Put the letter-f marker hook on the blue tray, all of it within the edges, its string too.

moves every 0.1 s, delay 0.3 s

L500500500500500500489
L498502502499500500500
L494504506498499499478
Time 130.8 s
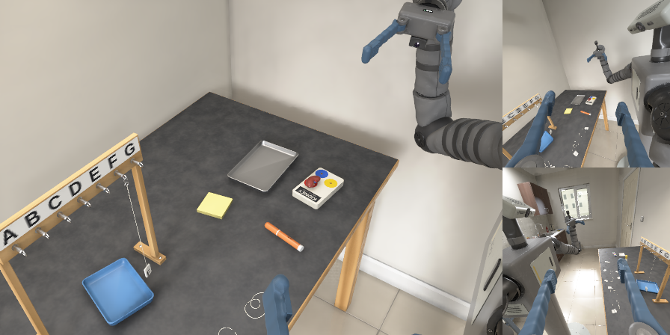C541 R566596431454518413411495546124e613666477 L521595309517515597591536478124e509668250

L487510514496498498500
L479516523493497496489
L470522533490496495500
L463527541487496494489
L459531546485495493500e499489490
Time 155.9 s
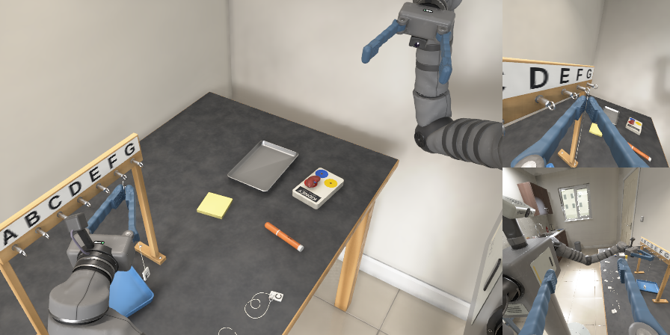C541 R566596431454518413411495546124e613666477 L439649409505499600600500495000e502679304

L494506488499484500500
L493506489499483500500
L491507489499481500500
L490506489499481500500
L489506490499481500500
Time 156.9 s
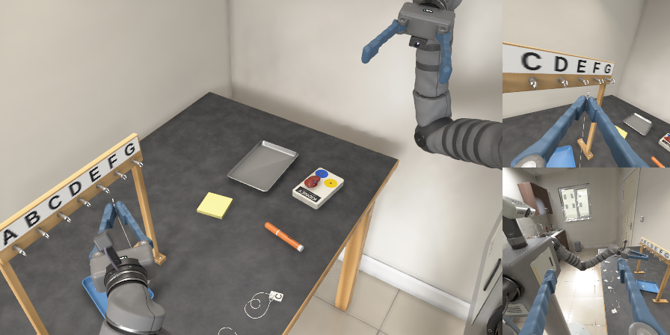C541 R566596431454518413411495546124e613666477 L433654402463503593593500537000e517693300

L494502500500493500500
L496502501500495500500
hold
L499501500
hold
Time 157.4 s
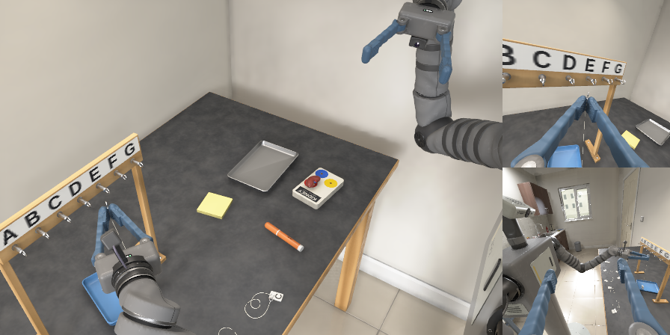C541 R566596431454518413411495546124e613666477 L430655401454503589589500546000e520695302

hold
hold
hold
hold
hold
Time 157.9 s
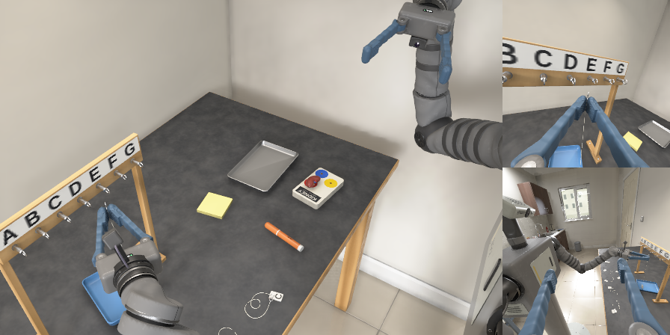C541 R566596431454518413411495546124e613666477 L430655401453503588588500547000e520695303

hold
hold
hold
hold
hold
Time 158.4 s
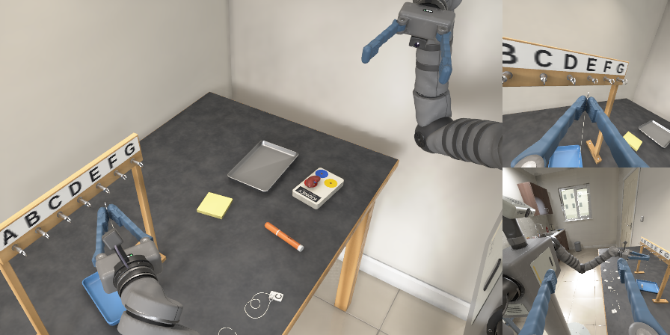C541 R566596431454518413411495546124e613666477 L430655401453503588588500547000e520695303

hold
hold
hold
hold
hold
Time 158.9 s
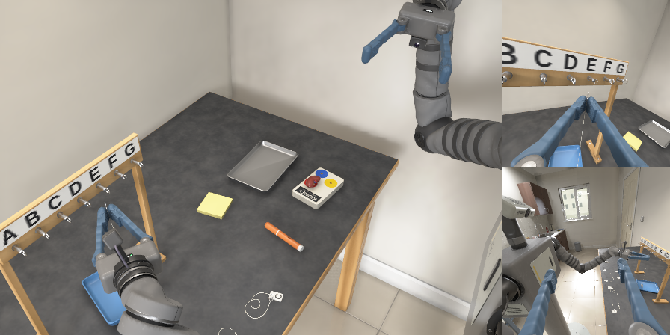C541 R566596431454518413411495546124e613666477 L430655401453503588588500547000e520695303

hold
hold
hold
hold
hold
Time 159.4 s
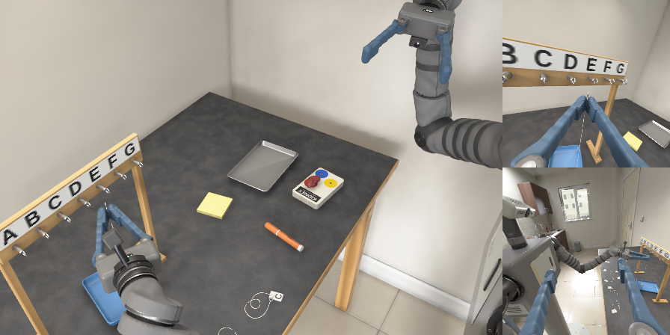C541 R566596431454518413411495546124e613666477 L430655401453503588588500547000e520695303

hold
L497501501
L493501503
L486502506
L480504509
L474505511
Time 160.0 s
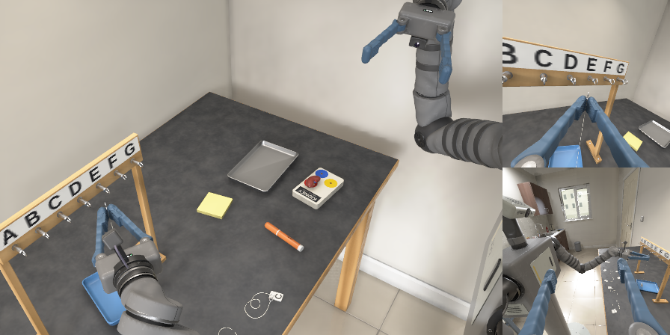C541 R566596431454518413411495546124e613666477 L430655402453503588588500547000e520695303

L471508513e485486516
L472512512e487488516
L476519511499499499500
L483527508498499499500
L490535506497499498500
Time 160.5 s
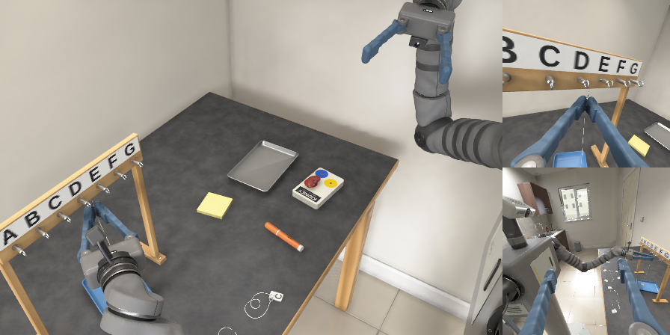C541 R566596431454518413411495546124e613666477 L421657406454503589589500546000e515690307

L497542504494500497500
L502548503491500495500
L506552502487500493500
L507555501484500491500e501501495
L508556500482500490500e498499496
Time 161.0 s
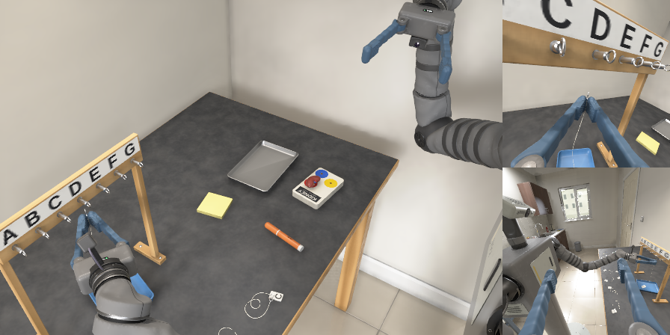C541 R566596431454518413411495546124e613666477 L417670408453509588588500547000e514690309

L506556499481500490500e496497498
L504555499481500490500
L501554499482500490500
L500553499482500490500
L500551498483500491500
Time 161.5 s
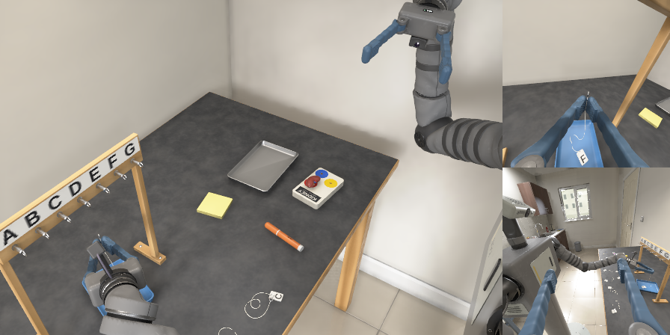C541 R566596431454518413411495546124e613666477 L419691408456533583588500547000e514690307

L500548497483500492500e483485499
L500542497485500493500e482483497
L499533497488500494500e483484496
L499524498492500495500e487487498
Le492492499
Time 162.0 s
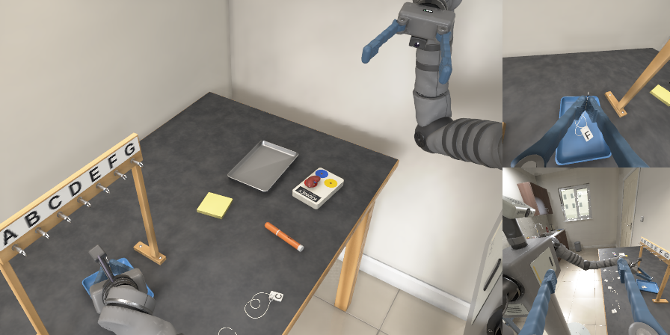C541 R566596431454518413411495546124e613666477 L419710408461555574588500547000e509685308

L500507500
hold
L500501500499500500500
hold
hold
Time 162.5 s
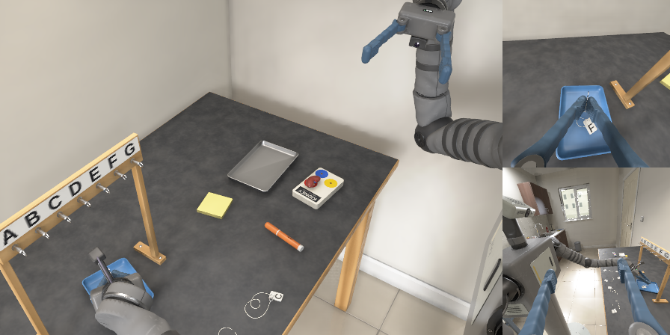C541 R566596431454518413411495546124e613666477 L419716408463562570588500547000e506682307

hold
L500504500
L500509500
L500515500
L500518500
L500517500
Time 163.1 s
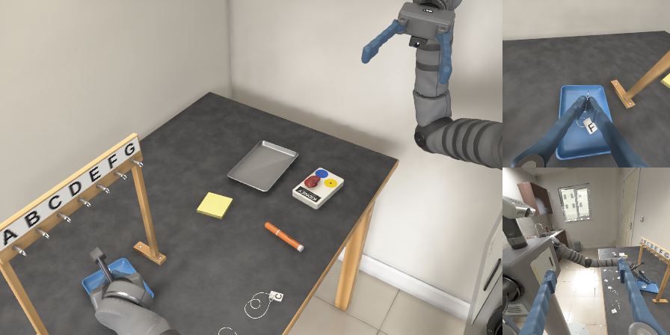C541 R566596431454518413411495546124e613666477 L419717408463562569588500547000e505682308

L500513500
L501508500
hold
hold
hold
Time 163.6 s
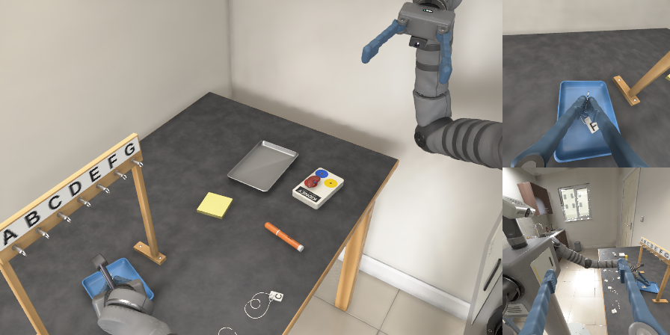C541 R566596431454518413411495546124e613666477 L419722408463562569588500547000e507683309

hold
L500500500500500500518
L500499500500500500519
L500497500
L500492499500500500521
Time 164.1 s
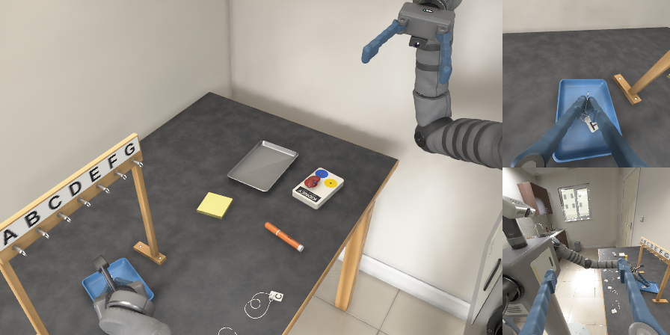C541 R566596431454518413411495546124e613666477 L419723408463562569588500547000e507683309

L501484497
L502475495500500500508
L505466492
L506458488500500500515
L509452483
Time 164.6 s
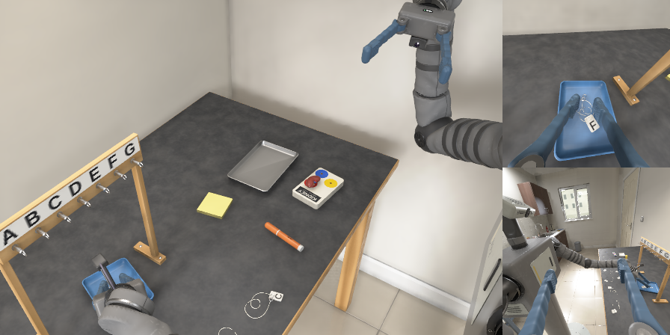C541 R566596431454518413411495546124e613666477 L419718407463562569588500547035e506683307

L511448479500500500515e488488465
L512449477e487486463
L512453477500500500506
L511463482
L509473487501501499500
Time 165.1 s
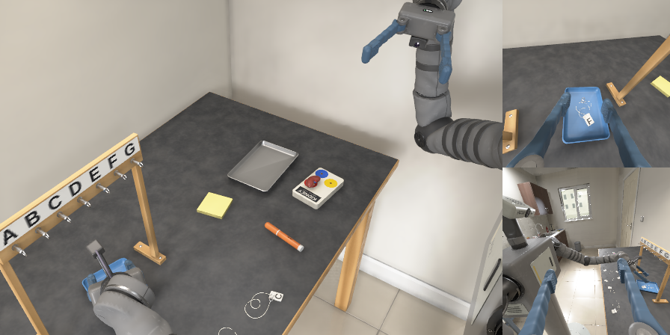C541 R566596431454518413411495546124e613666477 L422702401462562569588501547065e503680296

L505484492
hold
hold
hold
L500499500
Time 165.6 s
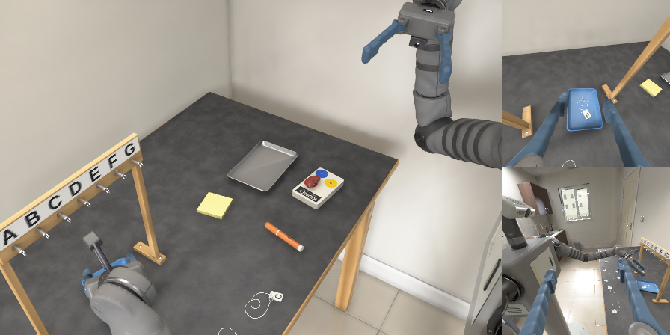C541 R566596431454518413411495546124e613666477 L425691395463562570588500547070e500677289

hold
hold
hold
hold
hold
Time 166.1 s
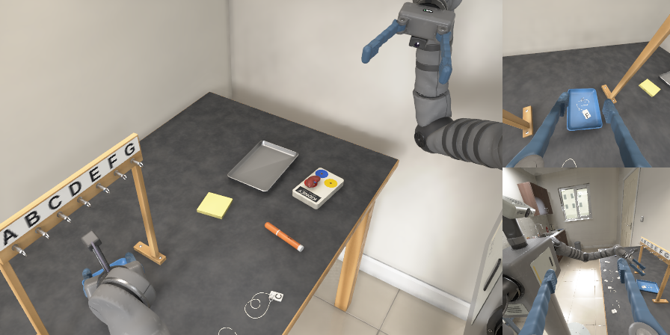C541 R566596431454518413411495546124e613666477 L425691395463562570588500547070e500676289

hold
hold
hold
hold
hold
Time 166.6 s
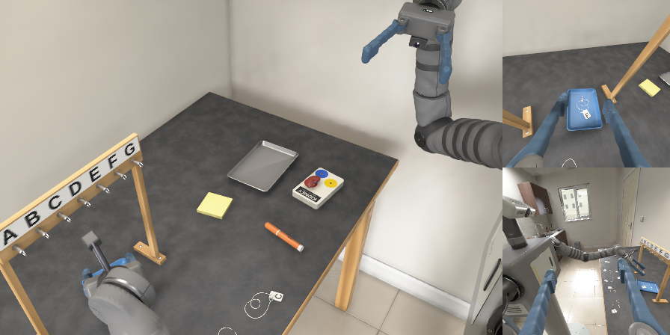C541 R566596431454518413411495546124e613666477 L425691395463562570588500547070e500676289

hold
hold
hold
hold
hold
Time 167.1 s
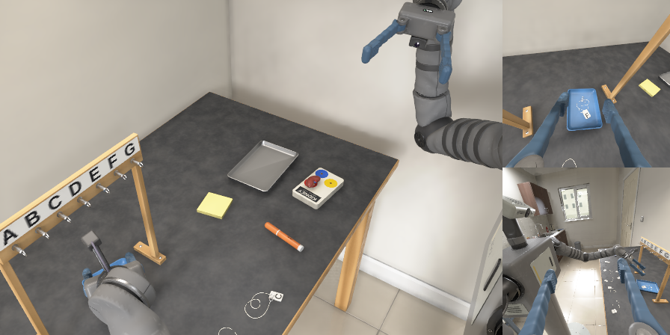C541 R566596431454518413411495546124e613666477 L425691395463562570588500547070e500676289

done
